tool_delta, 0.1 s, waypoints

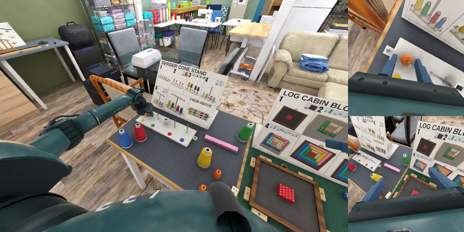R 416 244 171, -10 65 75, 99 0 14, 110. L -161 541 580, 11 91 39, 96 0 -28, 46. Base. Head 18 44. Camera 569, 0 70 72, 100 0 0

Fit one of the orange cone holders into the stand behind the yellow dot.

R500500500 L501501488500500500500 B500500500 E497497
